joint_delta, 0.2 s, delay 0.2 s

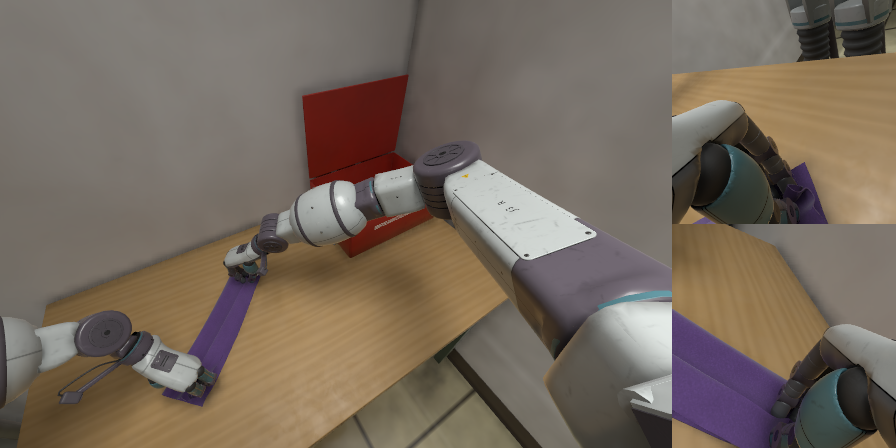R joints 86 16 -115 84 69 -22 14, 638 167 824, 2 4 -100, 39 92 4, 5, tips 21 45 153, 29 71 154, 6 72 155. L joints 86 71 -122 117 108 -41 -86, 350 286 822, 2 2 -100, 35 94 3, 4, tips 22 -46 153, 30 -71 154, 7 -69 154. Torso joints 562. Base. Head -12 45. Camera 115 -18 1545, 69 -15 -71, -21 -98 0

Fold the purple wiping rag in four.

R498494500491505502495513t500491500i500505500m500504500 L496502505492514497481518t499506500i499489500m499486501 B500500500
